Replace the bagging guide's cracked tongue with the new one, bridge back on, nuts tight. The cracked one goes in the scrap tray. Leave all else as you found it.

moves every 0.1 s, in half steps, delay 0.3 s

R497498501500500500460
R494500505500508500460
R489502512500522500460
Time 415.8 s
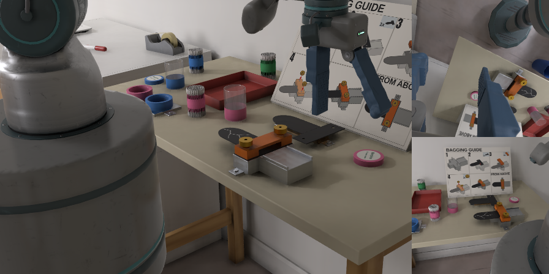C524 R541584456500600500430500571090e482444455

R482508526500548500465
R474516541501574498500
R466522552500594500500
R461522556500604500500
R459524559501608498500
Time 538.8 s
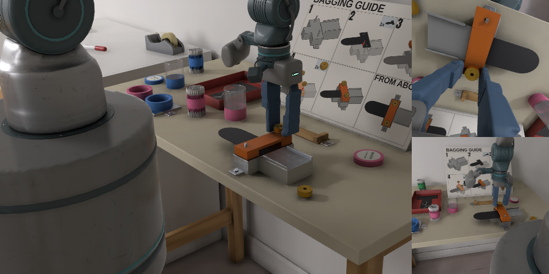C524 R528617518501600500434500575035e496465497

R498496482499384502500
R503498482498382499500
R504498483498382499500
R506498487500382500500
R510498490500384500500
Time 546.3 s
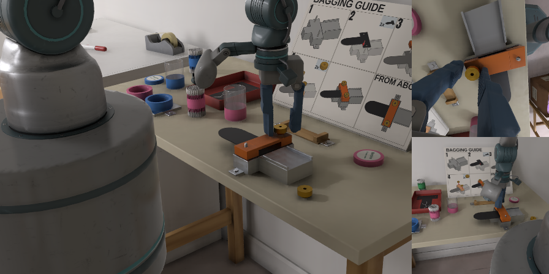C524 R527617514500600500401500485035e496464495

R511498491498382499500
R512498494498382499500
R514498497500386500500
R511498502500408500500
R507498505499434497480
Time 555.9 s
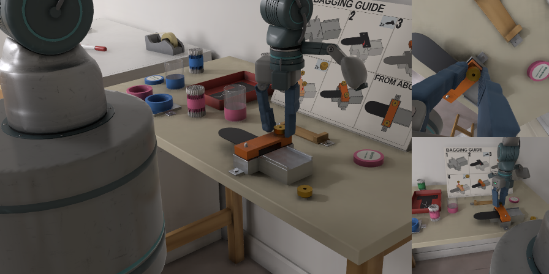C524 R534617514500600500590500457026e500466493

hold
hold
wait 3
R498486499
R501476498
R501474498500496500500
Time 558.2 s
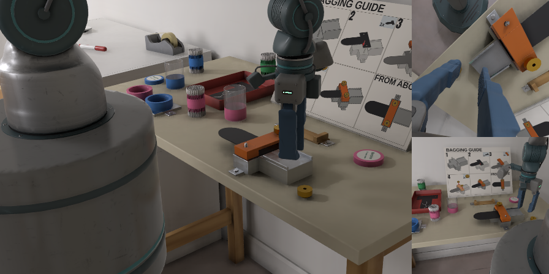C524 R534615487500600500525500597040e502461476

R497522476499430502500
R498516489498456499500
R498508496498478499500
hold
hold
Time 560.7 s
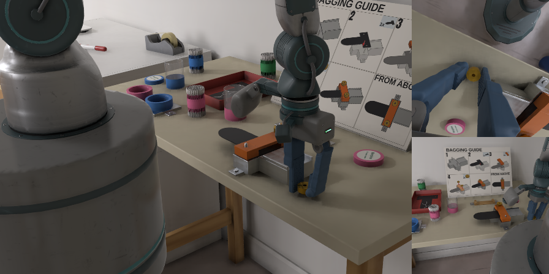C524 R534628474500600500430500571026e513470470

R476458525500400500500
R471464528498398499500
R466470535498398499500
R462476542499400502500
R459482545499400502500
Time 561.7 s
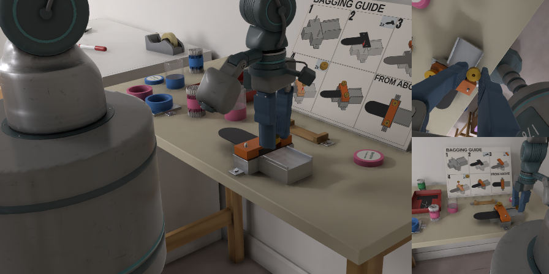C524 R521611489500600499443500418026e495456479

R482514519500434500500
R490512508502460501500
R497508501503482499500
R499502497501494498500
R498500499
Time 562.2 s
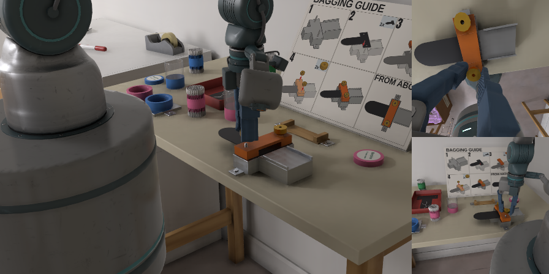C524 R514613499500600499521499402026e492456487

hold
hold
R498502499
R498508499
R500510500
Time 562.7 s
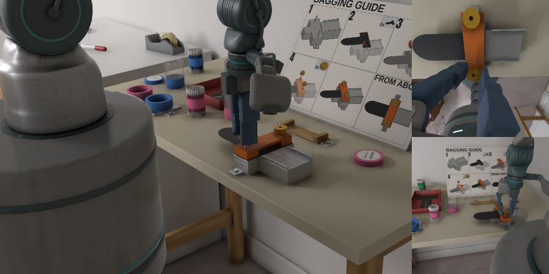C524 R513614499500600500530500405026e493457487

R498508499500504500500
R497504498500524500500
R491500499500552500500
R488500499500582500500
R486500500500606500500
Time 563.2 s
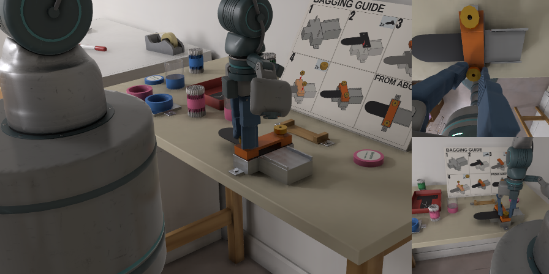C524 R514617499500600500529500404026e495459488

R485500504500616500500
R487500505502618501500
R487500508502618501500
R490500510502618501500
R492500512502618501500
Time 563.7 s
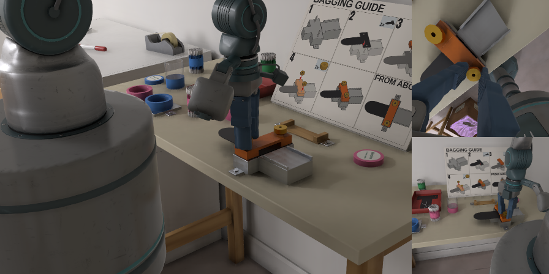C524 R511617499501600499452500412026e494459489

R495500514502618501500
R498500513502618501500
R501500513501618498500
R504500512501618498500
R508500510503620499500
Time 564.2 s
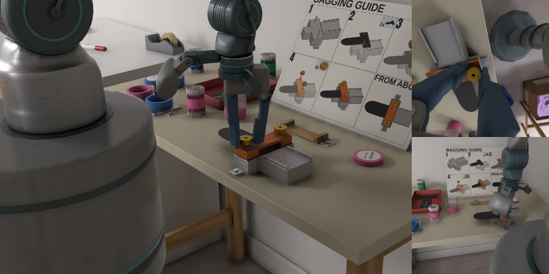C524 R509617502500600499400500503026e492459491

R509500508501620498500
R511500505501618498500
R511500502501618498500
R513498499501618498500
R512498496501618498500
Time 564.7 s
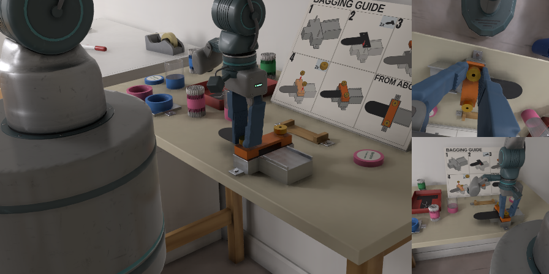C524 R511617505499600499459500591026e492460493

R510498492499618497500
R508498491498618499500
R507498490498616499500
R504498488498616499500
R502498487498616499500
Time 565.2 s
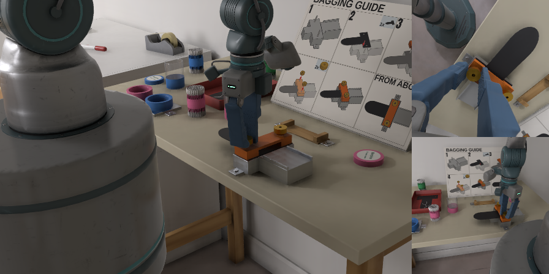C524 R514617505499600501563500577026e494460491

R497498486496616499500
R495498487497612501500
R495498489497592501500
R495498494497566501500
R495498497498536499500
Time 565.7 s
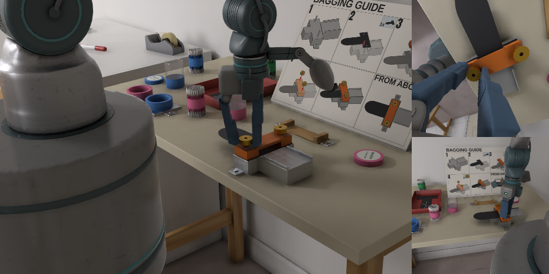C524 R516617501500600500598500478026e495460489

hold
hold
R497498501500500500500
hold
hold
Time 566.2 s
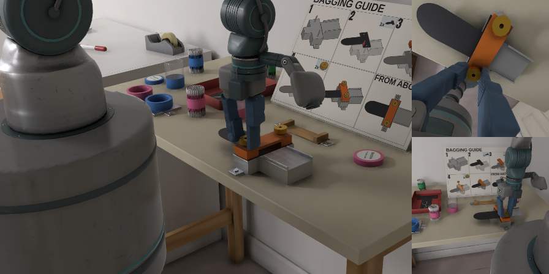C524 R515617500500600500574500432026e495460489

R498498499502500501510
R498498499500502500509
R498498499500500500500
hold
R497498501500496500500
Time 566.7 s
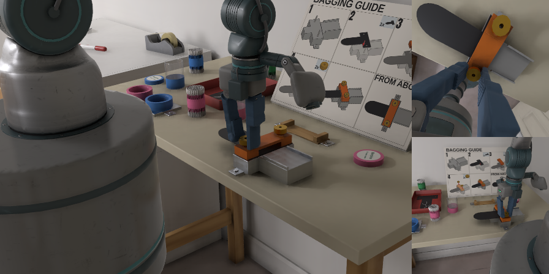C524 R515617500500600500574500432026e495460489

R500498500500476500500
R503498502500450500500
R505498506500418500500
R504498512501394498500
R501498516501384498500
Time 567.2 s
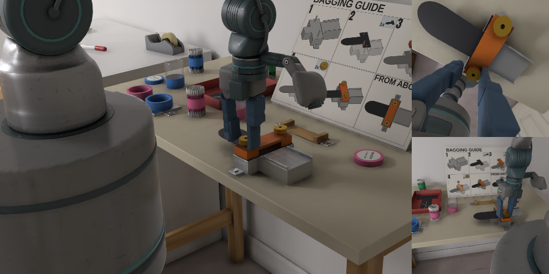C524 R515617500500600500578500438035e495460489

R496498517500382500500
R493496514500382500500
R489496512502384501500
R488498511502384501500
R484498509500382500500
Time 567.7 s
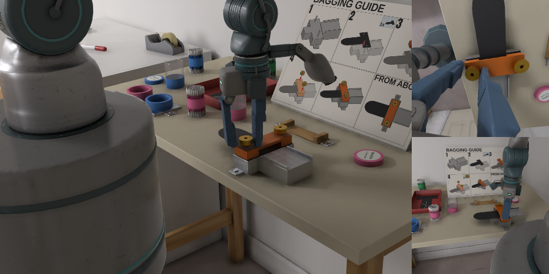C524 R516617503500600499596500528035e495460491

R482498505500382500500
R482498502502384501500
R484498499502384501500
R485498494500382500500
R484498491500382500500
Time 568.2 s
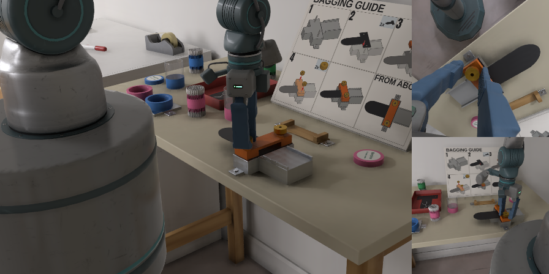C524 R513617506500600499518501598035e493460493

R486498488500384500500
R490498486500384500500
R493498483499382502500
R495498482499382502500
R500498483500382500500
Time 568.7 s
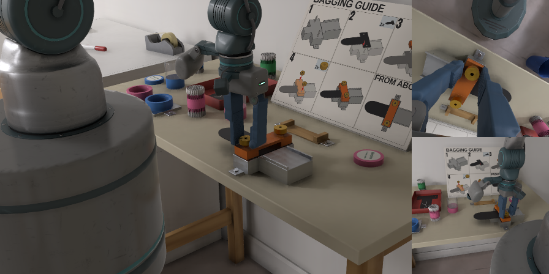C524 R510617505501600500427500569035e492459493

R503498485500382500500
R505498486498382499500
R509498487498382499500
R511498488500382500500
R515498493500384500500
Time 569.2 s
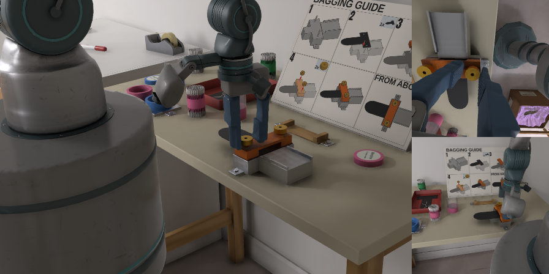C524 R509617500500600501411500455035e493459490

R514500497498388499500
R509500501498406499500
R505498503500432500480
R503496502500466500500
R500498500501490498500
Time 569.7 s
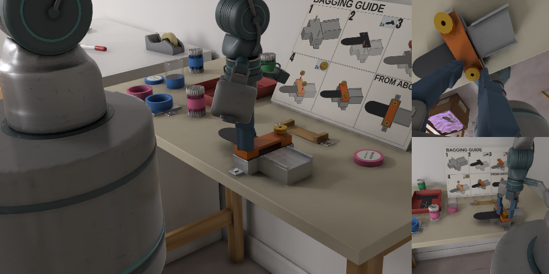C524 R512617498500600500499500400035e495459488

hold
hold
hold
R498498499500504500500
R494498498500526500500
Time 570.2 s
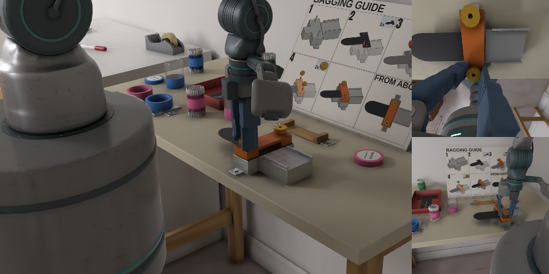C524 R513617499500600500531500405026e495460488

R491498499500552500500
R488498499500582500500
R487498501500604500500
R485498504502614501500
R485498507502618501500
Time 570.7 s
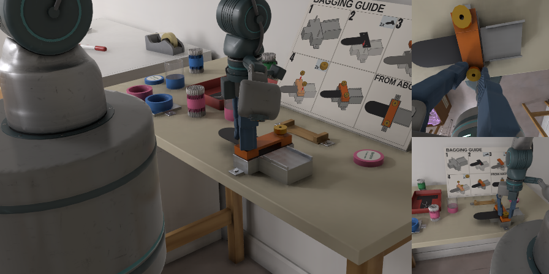C524 R513617499500600500517500402026e495459489

R489498509502618501500
R490498510502618501500
R494498513502618501500
R495498514502618501500
R498498513500618500500
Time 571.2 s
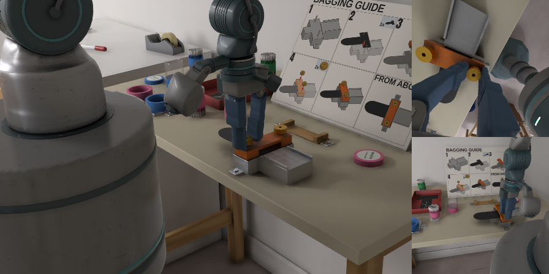C524 R510617500500600500419500441026e493459490

R501498513501616498500
R505498511503616499500
R508498510503618499500
R510498507501616498500
R511498505501616498500
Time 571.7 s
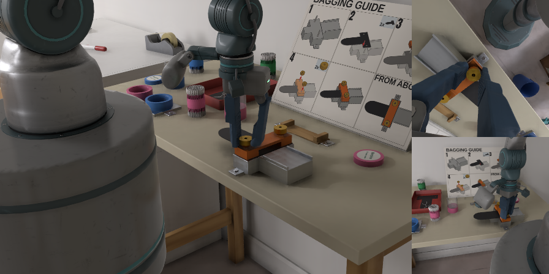C524 R509617503500600499411500546026e492460492

R512498501501616498500
R511498498499616497500
R511498495499616497500
R510498492499616497500
R508498491498616499500
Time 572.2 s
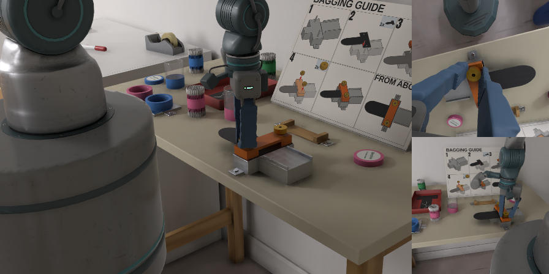C524 R512617505499600500502500600026e493460492

R505498489498616499500
R504498488498616499500
R500498486498616499500
R497498486498618499500
R495498487497614501500
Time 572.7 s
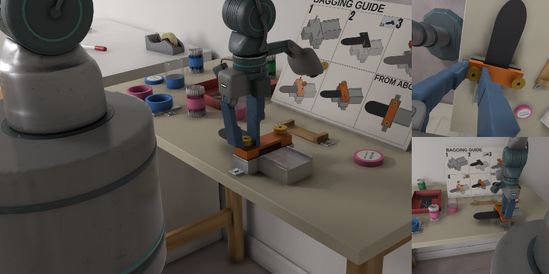C524 R515617503500600501590500543026e495460491

R494498488499592502500
R494498491499566502500
R496498495499536502500
hold
hold
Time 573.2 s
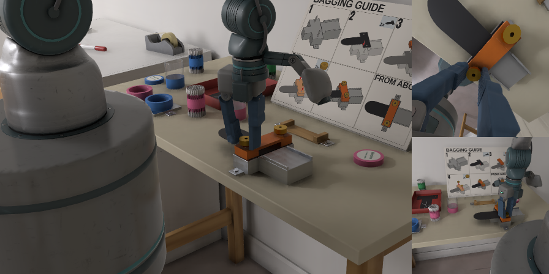C524 R515617500500600501583500445026e495460489

hold
R498498499500500500510
R498498499500500500509
hold
hold
hold
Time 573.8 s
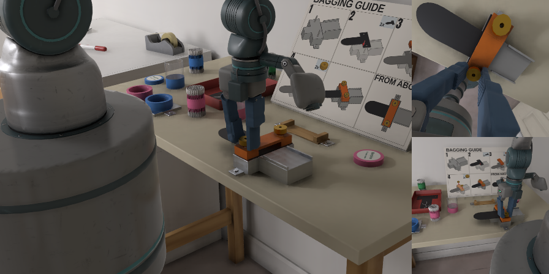C524 R515617500500600500574500432026e495460489

hold
R500498500500486500500
R503496502500462500500
R505496506500434500500
R505496511500406500500
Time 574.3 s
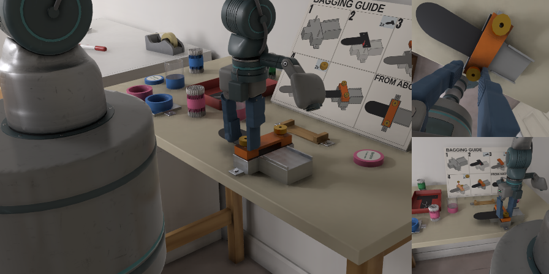C524 R515617500500600500574500433035e495460489

R503498514500388500500
R499498516501382498500
R494498515501382498500
R489498512500384500500
R488498511500384500500
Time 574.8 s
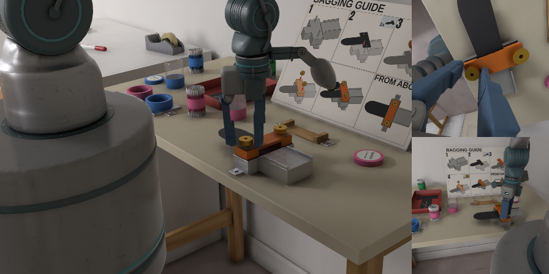C524 R517617502500600500600500506035e495460490

R486498510502384501500
R484496506502384501500
R483498503502384501500
R483498500500382500500
R482498497500382500500
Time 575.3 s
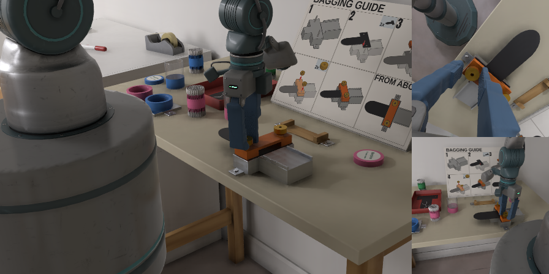C524 R514617505500600500539500592035e493460492

R483498493500384500500
R485498490500384500500
R489498488500384500500
R491498484499384502500
R493498483499382502500
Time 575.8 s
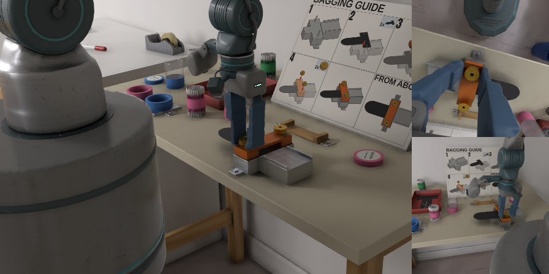C524 R510617505501600500435501576035e492460493

R497498483499382502500
R501498484500384500500
R506498485500382500500
R507498486500382500500
R511498488500382500500
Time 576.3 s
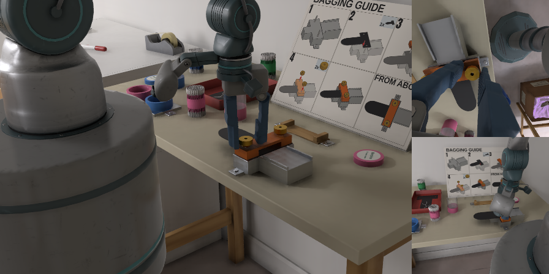C524 R509617501500600500403500477035e492459491

R511498491498382499500
R513500495498382499500
R511500498500396500500
R509498501500420500500
R505498503501450498480
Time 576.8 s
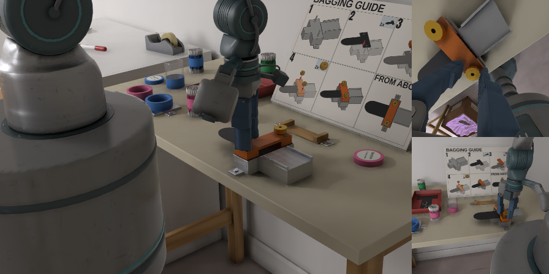C524 R511617498500600500478500402035e494459489

R501498503
hold
R498496499498500499500
hold
hold
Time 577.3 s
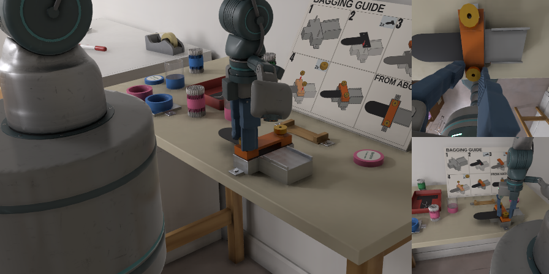C524 R513617499500600500530500404027e495460488

R496498499500514500500
R494498498501538498500
R491498499501566498500
R487498501500594500500
R486498503502612501500
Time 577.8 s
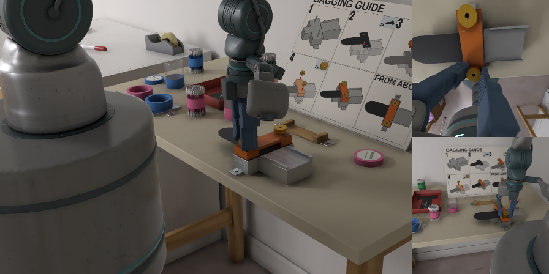C524 R513617499500600500526500403026e495460489

R487498505502618501500
R487498508502618501500
R489498509502618501500
R492498512502618501500
R494498513502618501500
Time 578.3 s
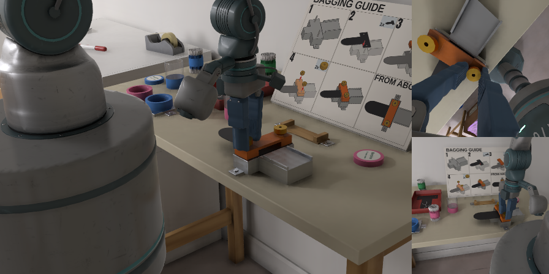C524 R510617499500600499434500425026e494459490

R498498513503618499500
R501498513501618498500
R504498512501618498500
R506498512501616498500
R509498508501616498500
